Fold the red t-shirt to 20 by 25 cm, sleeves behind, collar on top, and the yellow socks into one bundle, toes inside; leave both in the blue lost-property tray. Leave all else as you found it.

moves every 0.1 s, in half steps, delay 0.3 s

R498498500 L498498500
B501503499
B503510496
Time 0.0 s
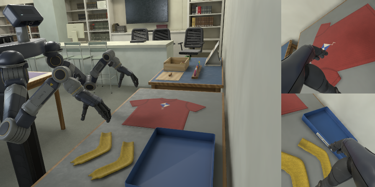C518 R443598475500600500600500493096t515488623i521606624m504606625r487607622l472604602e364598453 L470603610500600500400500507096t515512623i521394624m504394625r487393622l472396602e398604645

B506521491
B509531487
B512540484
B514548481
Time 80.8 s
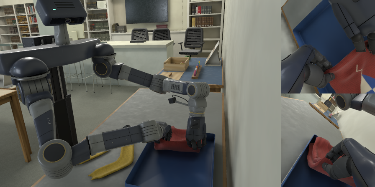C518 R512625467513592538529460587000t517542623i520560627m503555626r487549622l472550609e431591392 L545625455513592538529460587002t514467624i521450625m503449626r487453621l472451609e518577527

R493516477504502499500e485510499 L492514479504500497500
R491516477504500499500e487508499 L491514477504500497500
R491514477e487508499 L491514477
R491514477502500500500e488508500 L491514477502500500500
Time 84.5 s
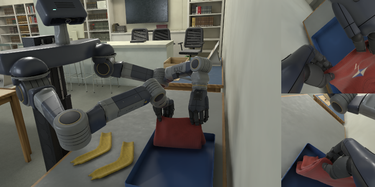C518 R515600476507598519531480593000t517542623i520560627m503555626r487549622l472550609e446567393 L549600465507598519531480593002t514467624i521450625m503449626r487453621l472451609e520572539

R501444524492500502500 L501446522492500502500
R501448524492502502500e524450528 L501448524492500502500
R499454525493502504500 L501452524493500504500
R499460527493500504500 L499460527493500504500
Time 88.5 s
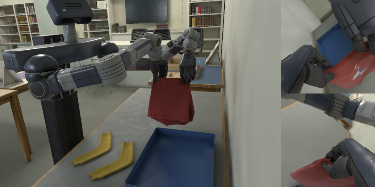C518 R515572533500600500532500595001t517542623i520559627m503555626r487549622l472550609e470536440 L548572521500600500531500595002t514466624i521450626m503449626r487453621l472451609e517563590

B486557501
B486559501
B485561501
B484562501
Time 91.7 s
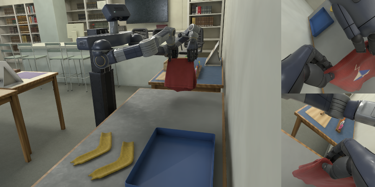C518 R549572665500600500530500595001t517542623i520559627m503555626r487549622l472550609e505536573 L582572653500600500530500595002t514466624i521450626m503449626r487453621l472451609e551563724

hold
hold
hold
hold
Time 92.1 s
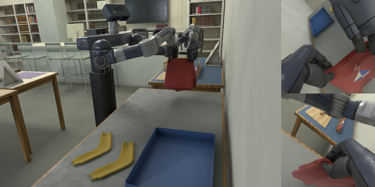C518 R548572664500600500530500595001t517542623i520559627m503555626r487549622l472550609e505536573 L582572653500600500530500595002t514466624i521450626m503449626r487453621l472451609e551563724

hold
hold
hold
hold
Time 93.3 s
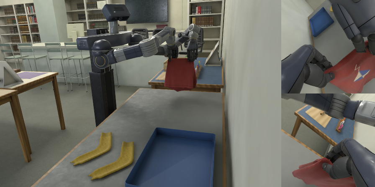C518 R548572664500600500530500595001t517542623i520559627m503555626r487549622l472550609e505536573 L582572653500600500530500595002t514466624i521450626m503449626r487453621l472451609e551563724

hold
hold
R498508498 L498508500
R498518498 L498518498
R498530498 L498528498
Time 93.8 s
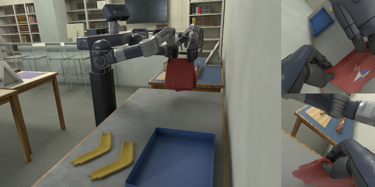C518 R548572664500600500530500595001t517542623i520559627m503555626r487549622l472550609e505536573 L582572653500600500530500595002t514466624i521450626m503449626r487453621l472451609e551563724

R500538498 L499536496
R499544496500502500500 L499544496500502500500
R499548494e500520490 L499548494
R497546495 L498546492
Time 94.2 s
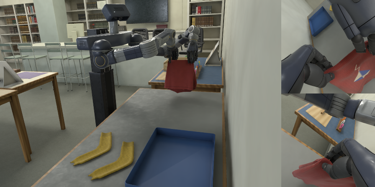C518 R549576664500600500530500595001t517542623i520559627m503555626r487549622l472550609e506538572 L582576653500600500530500595002t514466624i521450626m503449626r487453621l472451609e550566724

R497540495 L498540492
R496534493500502498500 L496532493500502500500e496512501
R494526491502502498500 L494526493
R491520488504502499500 L493518487502500498500
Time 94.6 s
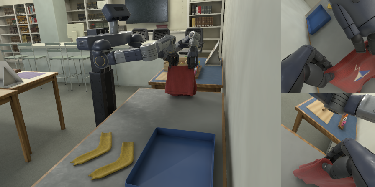C518 R549586663500600500531500595001t517542623i520559627m503555626r487549622l472550609e506543571 L583586652500600500531500595002t514466624i521450626m503449626r487453621l472451609e549572724

R491516477504502499500 L489514478505500497500
R487512468506500499500 L487512466505500497500
R483508459506500499500e481514457 L485510458505500497500
R480508453505500497500e473508448 L480508453506500499500
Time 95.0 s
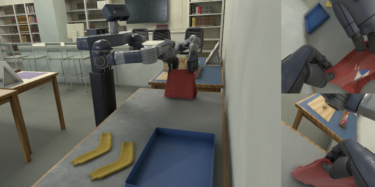C518 R549593662501600501532499595001t517542623i520559627m503555626r487549622l472550609e505547568 L583593650500600501532499595002t514466624i521450626m503449626r487453621l472451609e548575724

R479508449505500497500e471514449 L479506449506500499500
R479508447506500499500e469518451 L479506449505500497500
R479508449506500499500 L479508449505500497500
R480512453504500499500 L482512453505500497500
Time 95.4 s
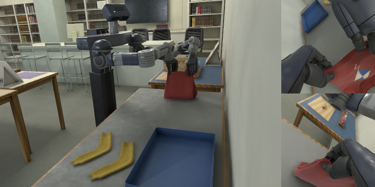C518 R547595655502600505532495595001t517542623i520559627m503555626r487549622l472550609e501549558 L580595643502600505532495595002t514466624i521450626m503449626r487453621l472451609e550575719

R483514457506500499500 L483512457505500497500
R483516459506500499500 L483514459505500497500
R484518461506500499500 L484518461506500499500e512492469
R484520462507500496500e463532469 L486522462508500498500
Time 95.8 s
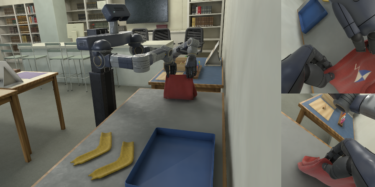C518 R542597643503600509532490594001t517542623i520559627m503555626r487549622l472550609e494553547 L576598631503599510532490594002t514467624i521450626m503449626r487453621l472451609e553574712

R486524464507500496500e461532469 L486522464507500496500
R486526464508500498500e459536472 L484524464507500496500
R484528464508500498500e458540476 L484526464505500497500
R485528466507500496500e457540478 L487528466505500497500
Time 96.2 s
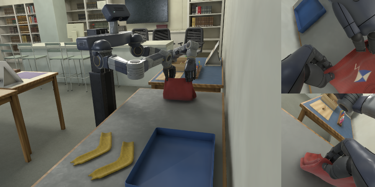C518 R539602634505599515532484594001t517542623i520559627m503555626r487549622l472550609e485560539 L573602623505599515532484594002t514467624i521450625m503449626r487453621l472451609e556572706

R485528466507500496500e458540482 L487528466507500496500
R485530466508500498500e456542485 L485528466507500496500
R485530466506500499500e457540489 L485528466507500496500
R487528466506500499500e457538491 L487530466507500496500
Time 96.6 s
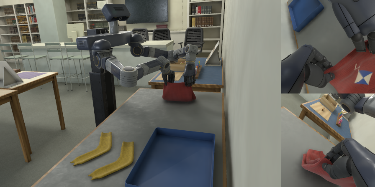C518 R537608627507598521531478592001t517542623i520559627m503555626r487549622l472550609e476568534 L571608615507598520531479593002t514467624i521450625m503449626r487453621l472451609e557572699

R487528466507500496500e456538493 L487528466507500496500
R487528466507500496500e456536495 L487528466508500498500
R485528466508500498500 L487526466505500497500
R487528466506500499500 L485526466505500497500
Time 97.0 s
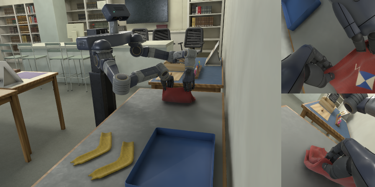C518 R534614619509596526531473591000t517542623i520559627m503555626r487549622l472550609e467577531 L568614608509596526531473591002t514467624i521450625m503449626r487453621l472451609e558573691

R487528466505500497500 L485528468507500496500
R487528468505500497500 L487528468507500496500
R487528468508500498500 L487528468505500497500
R487528468508498498500e467524507 L487528468506500499500
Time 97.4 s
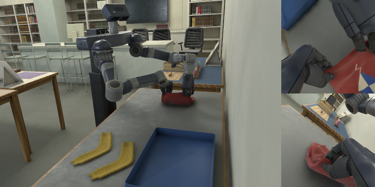C518 R532621612511594531531467589000t517542623i520559627m503555626r487549622l472550609e457585530 L566621600511594531530467590002t514467624i521450625m503449626r487453621l472451609e558573682

R487530468506500499500e469520507 L487528468506500499500
R487530468506500499500e471522508 L487528468507500496500
R487528468505500497500e474524512 L488528470507500496500
R488526472505500497500e478520511 L488524472505500497500
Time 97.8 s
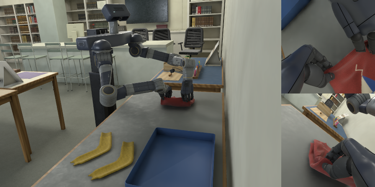C518 R529627605512592537529461587000t517542623i520560627m503555626r487549622l472550609e448592532 L563627593512592536529462588002t514467624i521450625m503449626r487453621l472451609e556574673

R489522478506500499500 L489522478504500497500
R492516483 L492516483504500497500
R496512489502500500500 L496510489
R497506495
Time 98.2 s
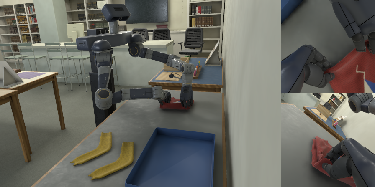C518 R527633598514590541529457585000t517542623i520560627m503555626r487549622l472550609e442596534 L561633586514590541528457585002t514467624i521450625m503449626r487453621l472451609e553574663

L498500500
hold
hold
hold
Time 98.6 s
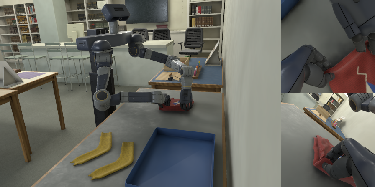C518 R526636595515589543528454584000t518542623i520560627m503555626r487549622l472550609e440598535 L560636583515589543528455585002t514467624i521450625m503449626r487453621l472451609e551575659

hold
R501498504 L501500506
R501498506
hold
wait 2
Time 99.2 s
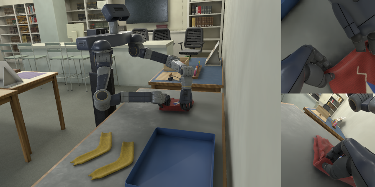C518 R526636595514589543528455584000t518542623i520560627m503555626r487549622l472550609e440598535 L560636584515589543528455585002t514467624i521450625m503449626r487453621l472451609e551575659

hold
Lt505464484
Rt501521490i500482493m501493496r500502500l499504501 Lt504471489i499513494m502507496r500496501l499496500
R498500500t499502498i501496497m501504498r500507500l499513501 Lt502490497i500495501m501493499r499486501l499490501
Rt498485501i501508498m501513499r500518500l500521501 Lt500507500i500484501m501484500r499481502l500479500
Rt497481501i501511498m501514499l501516500 Lt500512500i499481499r500481500
Rt497480502i500512499m500512500r501509499l501507499 Lt500515500i499486497m501485499r501489499l501490499
Rt499490501i500506500m500505500r500507499l501505499 Lt500508500i499491499m500493500r501494499l501494499
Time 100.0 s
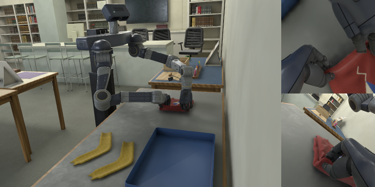C518 R526636595514589543528455584002t518542623i520560627m503557626r487552622l471554610e440598535 L560636584515589543528455585003t515466625i522448626m504447626r487448622l471447610e551575659

Rt500497500i500501500m500501500 Lt500502500i500497500
Rt501501500i500499501r500504500 Lt500499500i500500501r500499500
Lm500501500
Rt500504500i500501500r500496500l500496500 L498498500
